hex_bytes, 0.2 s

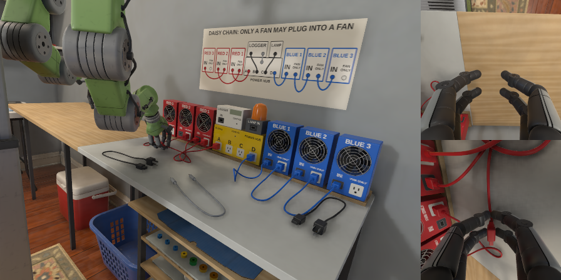R -179 314 1037, 23 85 48, -46 53 -71, 0, tips 18 -7 148, 18 7 146, -18 13 146, -18 -12 146. L -522 192 1167, 6 100 6, -75 0 66, 34, tips 18 25 146, 18 -25 146, -18 -25 147, -18 25 146. Base. Camera 344, 2 26 97, 100 -9 0

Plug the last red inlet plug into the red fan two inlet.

7FC7F780F800800800FFF800800800800800800800800800800800800800800800800800800BB1800800800800800800800800800800800800800800800
